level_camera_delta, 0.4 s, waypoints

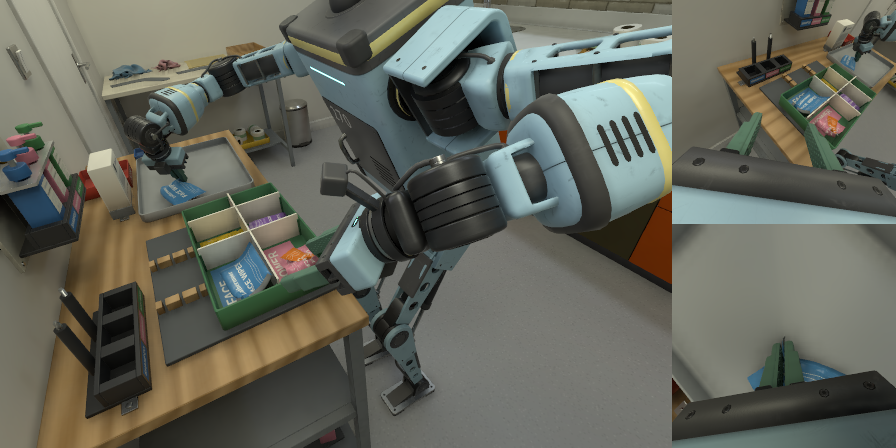R -534 512 1004, 4 91 41, 100 0 -9, 5. L -67 306 340, -76 57 32, 38 -2 93, 60. Base. Camera 1352, -5 59 81, 100 9 0

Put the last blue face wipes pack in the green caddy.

R500488500500500500502 L500500500 B500500500
